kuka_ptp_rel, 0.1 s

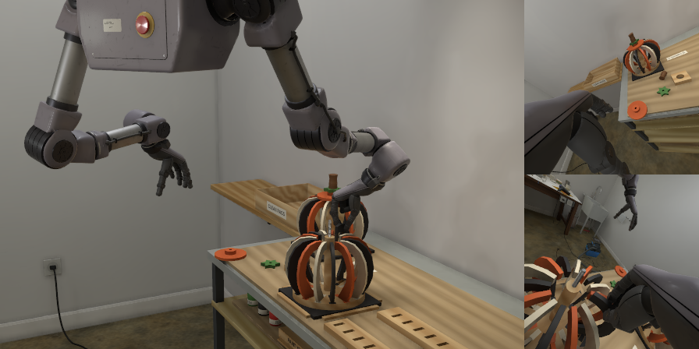R joints 31 0 51 41 -88 -97, 511 -152 192, -3 8 -100, -7 99 8, 2, tips 15 39 124, 21 56 126, 5 56 125, -12 43 56, -28 40 51. L joints -20 14 117 8 -59 7, 372 324 259, 0 0 -100, -100 0 0, 96, tips 15 12 123, 26 -105 124, 5 -106 125, -16 -106 122, -40 -102 103. Torso joints 789. Base. Camera -971 -943 697, 80 57 -21, 58 -82 0

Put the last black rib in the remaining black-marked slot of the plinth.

R: PTP_REL {A1 -0.02, A2 0.14, A3 0.00, A4 0.11, A5 -0.04, A6 -0.08}
R: GRIP(0.0)
